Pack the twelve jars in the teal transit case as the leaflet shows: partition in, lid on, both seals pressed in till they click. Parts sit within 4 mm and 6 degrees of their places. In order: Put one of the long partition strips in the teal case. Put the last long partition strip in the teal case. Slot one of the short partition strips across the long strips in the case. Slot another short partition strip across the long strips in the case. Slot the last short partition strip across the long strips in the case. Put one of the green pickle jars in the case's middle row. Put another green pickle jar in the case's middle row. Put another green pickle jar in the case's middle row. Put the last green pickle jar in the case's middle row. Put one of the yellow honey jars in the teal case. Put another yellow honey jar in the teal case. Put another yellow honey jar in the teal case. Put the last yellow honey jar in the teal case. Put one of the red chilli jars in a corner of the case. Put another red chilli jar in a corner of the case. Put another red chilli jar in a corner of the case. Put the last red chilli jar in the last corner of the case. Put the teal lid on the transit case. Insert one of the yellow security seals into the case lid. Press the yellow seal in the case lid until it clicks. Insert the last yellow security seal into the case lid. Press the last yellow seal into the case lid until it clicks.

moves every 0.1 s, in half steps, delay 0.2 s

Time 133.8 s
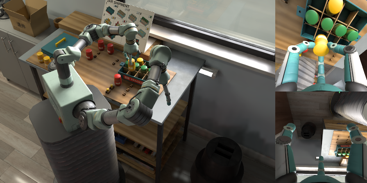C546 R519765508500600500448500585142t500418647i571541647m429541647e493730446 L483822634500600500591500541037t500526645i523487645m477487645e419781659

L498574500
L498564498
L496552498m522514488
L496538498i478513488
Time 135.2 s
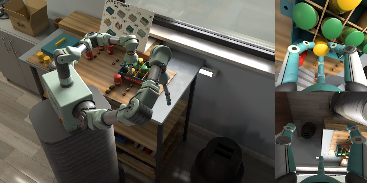C546 R519765508500600500448500585142t500418647i571541647m429541647e493730446 L482841634500600500591500541040t500528646i525486646m476486646e418795659

L494470502t500503500i503498500m497498500
L475458514t500512500i511494500m490494500
L452452527m490494501
L419458545500496500500t500509501
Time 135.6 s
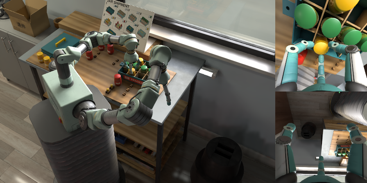C546 R519765508500600500448500585142t500418647i571541647m429541647e493730446 L482837635500600500591500541052t500534646i529483646m471483646e418793660

L397468558500494500500i503498500
L380482563500492500500m498499500
L376490564500494500500
L373494560500494500500
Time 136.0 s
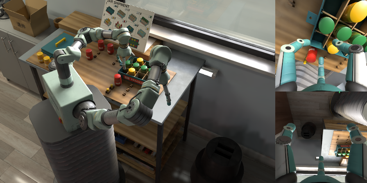C546 R519765508500600500448500585142t500418647i571541647m429541647e493730446 L466831644500600501590500543069t500543647i536479646m464479647e402789666

L373496558500494500500
L373496554500492500500
L371498550
L371498548500494502500
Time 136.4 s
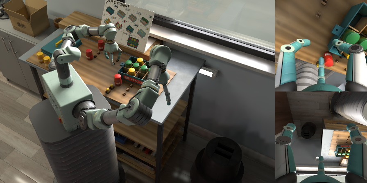C546 R519765508500600500448500585142t500418647i571541647m429541647e493730446 L445831654501600501588499547069t500543647i536479646m463479647e378789669

L368498544498494502500
L368498542500492502500
L366498538500492500500
L366496534500492500500
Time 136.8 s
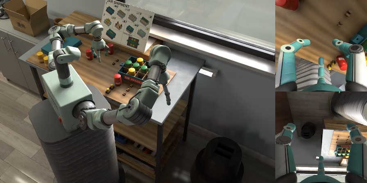C546 R519765508500600500448500585142t500418647i571541647m429541647e493730446 L422831662500600500586500550069t500543647i536479646m463479647e354788666

L366496532500492500500
L365496528500494502500
L365498524500494502500
L363498520500494502500
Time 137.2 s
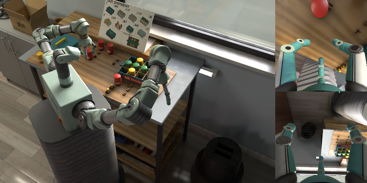C546 R519765508500600500448500585142t500418647i571541647m429541647e493730447 L399831668501600500584499554069t500543647i536479646m463479647e331786657

L363498518500492500500
L361498514500492500500
L362496512500492500500
L362496508500494500500e424486410
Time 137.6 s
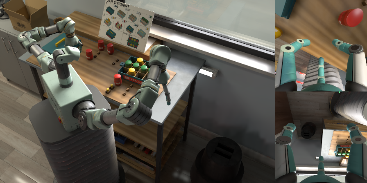C546 R519765508500600500448500585142t500418647i571541647m429541647e493730447 L376831672500600500582500557069t500543647i536479646m463479647e312783642

L362498506500494502500e435486412
L362502502500492502500e441488411
L364504500e449490415
L372510498500494500500
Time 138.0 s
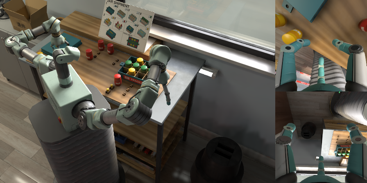C546 R519765508500600500448500585142t500418647i571541647m429541647e493730447 L352831673500600500580500561069t500543647i536479646m463479647e300780626

L385516495
L418524495
L454526495
L482518497
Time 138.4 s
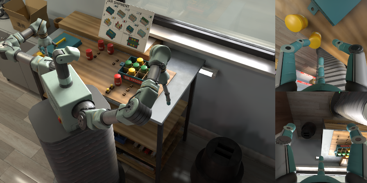C546 R519765508500600500448500585142t500418647i571541647m429541647e493730447 L332834673501600500578500563069t500543647i536479646m463479647e294779614

hold
L498500498
hold
hold
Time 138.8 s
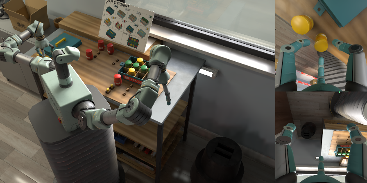C546 R519765508500600500448500585142t500418647i571541647m429541647e493730447 L330837673500600500578500563069t500543647i536479646m463479647e293780613

hold
hold
L502496496
hold
hold
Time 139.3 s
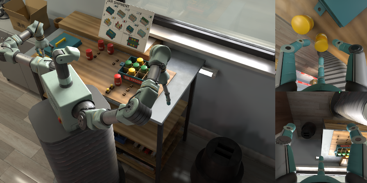C546 R519765508500600500448500585142t500418647i571541647m429541647e493730447 L330837673500600500578500563069t500543647i536479646m463479647e293780613

hold
hold
L498516496t500491500i493504501m507504500
L500534496t500487500i490506501m510506500
L500534496t500487499i490506500m511506500
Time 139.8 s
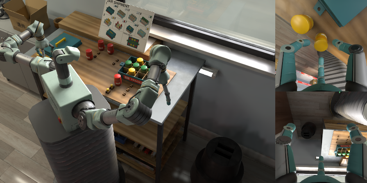C546 R519765508500600500448500585142t500418647i571541647m429541647e493730447 L330837672500600500578500563069t500543647i536479646m463479647e293780613

L500520498t500494500m510505500
Lt500495500i495503500m505502500
Lt500499500i499501500m501501500
Lt500492497i490506496m509505496
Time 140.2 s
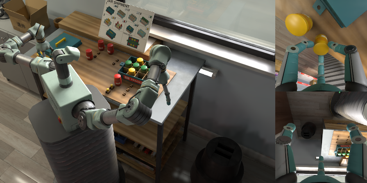C546 R519765508500600500448500585142t500418647i571541647m429541647e493730447 L330842672500600500578500563043t500529647i526485647m475486647e293782613

L498496498t500485494i481511491m518511491
L498482498t500484493i480512490m519511490e500500500
L502462498t500485494i481511491m517510492
L512428497m516509492
L526400498502502500500m517509492
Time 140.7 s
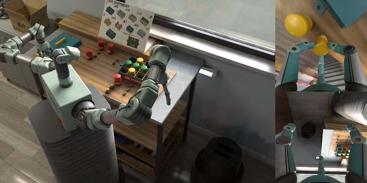C546 R519765508500600500448500585142t500418647i571541647m429541647e493730447 L330841672500600500578500563038t500527646i524486646m477487645e293782613

L554388499502508500500e522446533
L584396499500514500500e531454550
L612420499500516500500e542470572
L628444500498518500500e551484585
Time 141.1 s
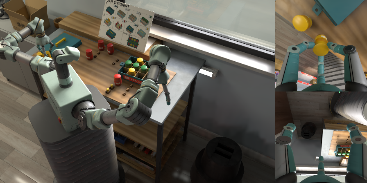C546 R519765508500600500448500585142t500418647i571541647m429541647e493730447 L335825673500600501579499561038t500527646i524486646m477487646e296774617

L636466498500518500500e558502593
L640482494500520500500
L642492487500518498500
L643494483500518498500
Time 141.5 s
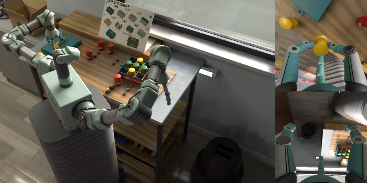C546 R519765508500600500448500585142t500418647i571541647m429541647e493730447 L357816673500600500585500552038t500527646i524486646m477487646e305772632

L643496481500518498500
L641496479500520500500
L641498475500520500500
L641498471500520498500e648582595
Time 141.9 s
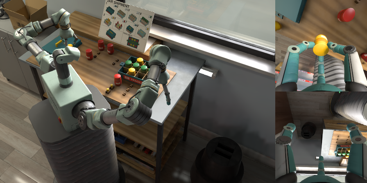C546 R519765508500600500448500585142t500418647i571541647m429541647e493730447 L382816671500600500591500542038t500527646i524486646m477487646e321777649

Re502498500 L640498467500518498500e657574581
Re500498502 L640496463500518498500e654544563
Re500500506 L640494459500520500500e649510547
Re500502504 L640494456502520500500e644492535
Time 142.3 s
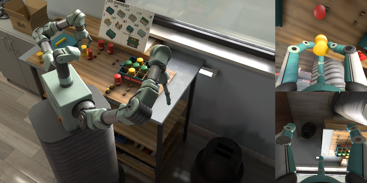C546 R519765508500600500448500585142t500418647i571541647m429541647e493729447 L409816666500600500595500530038t500527646i524486646m477487646e346789664

Re502502504 L637494454500520500500e638482524
Re502500504 L635494452500518498500e635476514
L633494448500518498500e634468504
L631496444500518498500i482512491m516509493e628466496
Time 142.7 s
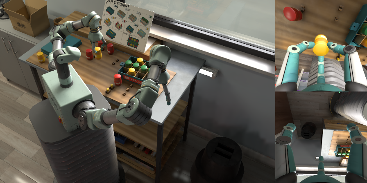C546 R519765508500600500448500585142t500418647i571541647m429541647e493730447 L431816660500600500598500520038t500527646i524486646m477487646e371786669

L631496440500520498500e628464488
L629496438500520498500e631464478
L628496436500520498500
L626496432502518498500
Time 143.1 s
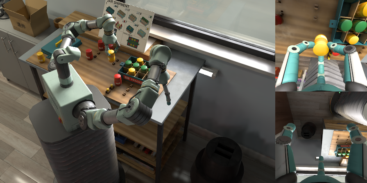C546 R519765508500600500448500585142t500418647i571541647m429541647e493729446 L454816651500600500600500509038t500527646i524486646m478487646e393780668

L624496430500518498500
L622498427500518498500
L616502427500516498500
L606504429502514498500
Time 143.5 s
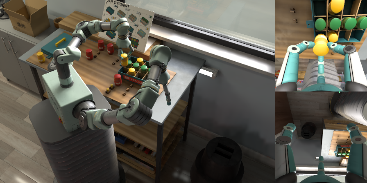C546 R519765508500600500448500585142t500418647i571541647m429541647e493730446 L476816640500600500600500498038t500527646i524486646m477487646e415777661

L581508445
L554508461
L525506480
hold
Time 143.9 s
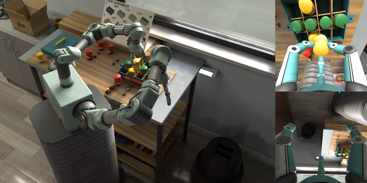C546 R520765508500600500448500585142t500418647i571541647m429541647e493730446 L494817628500600500600500490038t500527646i524486646m477487646e430776651

L498498500
hold
hold
hold
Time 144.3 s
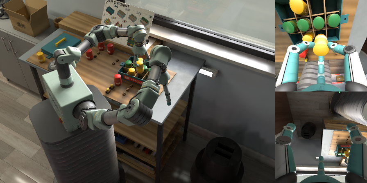C546 R519765508500600500448500585142t500418647i571541647m429541647e493730446 L496818627501600500600499490038t500527646i524486646m477487646e432777651

hold
L496496502
L494496502
hold
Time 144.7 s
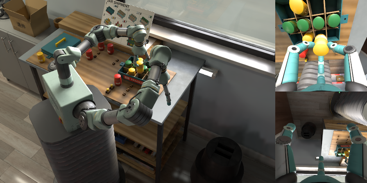C546 R519765508500600500448500585142t500418647i571541647m429541647e493730446 L496818627501600500600499490038t500527646i524486646m477487646e432777651

hold
hold
L498508500
L498520498498500502500
L496542498
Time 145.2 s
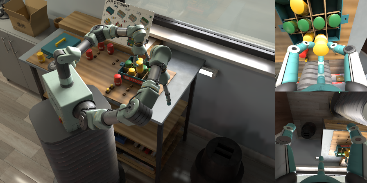C546 R519765508500600500448500585142t500418647i571541647m429541647e493730446 L496818627501600500600499490038t500527646i524486646m477487646e431777651

L496558500e504548502
L496570500e500560504
L498574500e502560502
L498564500e500552500
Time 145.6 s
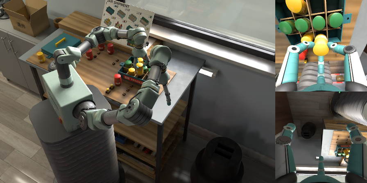C546 R519765508500600500448500585142t500418647i571541647m429541647e493730446 L496826627500600500600500490038t500527646i524486646m477487646e432784651

L498552500
L496538498
L496528498
L496516498
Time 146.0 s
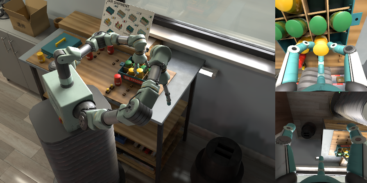C546 R519765508500600500448500585142t500418647i571541647m429541647e493730446 L496837627500600500600500490038t500527646i524486646m477487646e431791652

hold
hold
hold
Lt500493497i490507496m508504497
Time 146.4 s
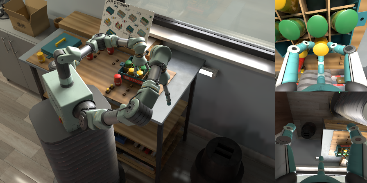C546 R519765508500600500448500585142t500418647i571541647m429541647e493730446 L496841627500600500600500490039t500528646i524486646m477487646e431793652

Lt500499500i499500500m501500500
Lt500501500i501499500m499499500
L498494500t500502500i502499500m498499500
L496484500t500504500i503499500m497498500
L492468502t500508500i507496500m493496500
L471456514t500512500i510494500m489494500
L446452529500496500500t500510500m490495500
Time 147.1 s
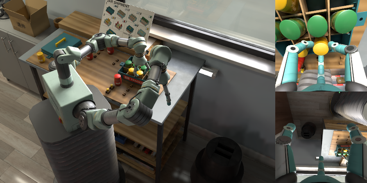C546 R519765508500600500448500585142t500418647i571541647m429541647e493730446 L496839627500600500600500490049t500533646i529484646m473484646e431792652

L413460547500486500500i505497500
L389470561500474500500
L374482566500468500500
L370490566500464500500
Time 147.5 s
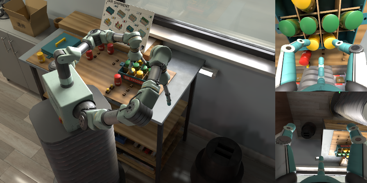C546 R519765508500600500448500585142t500418647i571541647m429541647e493730446 L481831635500600500600500499069t500543646i537479646m463479646e420788659

L368496564500464500500e374514542
L369496562500464502500e374516534
L367498560500464502500
L367498558500464502500
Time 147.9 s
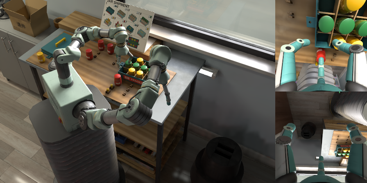C546 R519765508500600500448500585142t500418647i571541647m429541647e493730446 L462831645501600500598499518069t500543646i537479646m463479646e397790667

L367498554500464500500
L367498554500464500500
L367498552500464500500
L365498550498464502500
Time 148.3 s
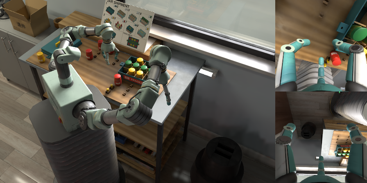C546 R519765508500600500448500585142t500418647i571541647m429541647e493730446 L439831655501600500592499539069t500543646i537479646m463479646e372790669

L365496548500464502500
L364496544500464502500
L364496544500464500500
L362498542500464500500
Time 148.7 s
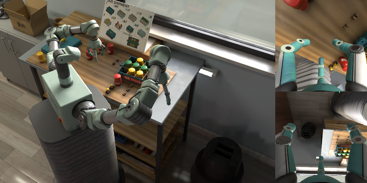C546 R519765508500600500448500585142t500418647i571541647m429541647e493730447 L416831663500600500582500558069t500543646i537479646m463479646e347788664

L362498540500464500500
L362498536500464502500
L362496536500464502500
L362496534500464502500e407482423
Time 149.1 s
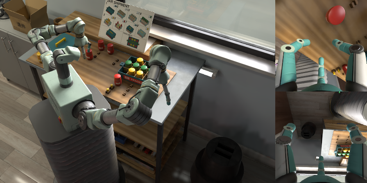C546 R519765508500600500448500585142t500418647i571541647m429541647e493730447 L392831671500600500567500574069t500543646i537479646m463479646e325783653

L360498533500464500500
L360498531502464500500
L359498529502464500500
L359496527500466502500e446490431
